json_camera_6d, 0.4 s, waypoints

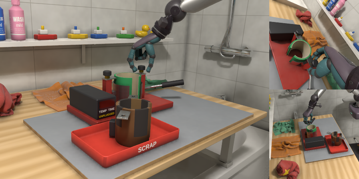R 26 -78 939, -1 96 27, -97 -8 24, 36, tips 15 22 124, 24 72 125, 6 72 125, -10 40 66, -21 39 60. Camera 324, 4 -96 -26
{"arm": {"position": [0.026, -0.078, 0.939], "rotation": [-0.253, 0.257, -0.933, -0.967, -0.079, 0.240], "gripper": 0.036, "thumb": [0.015, 0.022, 0.124], "index": [0.024, 0.072, 0.125], "middle": [0.006, 0.072, 0.125], "ring": [-0.010, 0.040, 0.066], "little": [-0.021, 0.039, 0.060]}}

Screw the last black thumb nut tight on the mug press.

{"arm": {"position": [0.026, -0.086, 0.943], "rotation": [0.619, 0.231, -0.750, -0.784, 0.136, -0.605], "gripper": 0.036, "thumb": [0.015, 0.022, 0.124], "index": [0.024, 0.072, 0.125], "middle": [0.006, 0.073, 0.125], "ring": [-0.010, 0.041, 0.065], "little": [-0.021, 0.039, 0.060]}}
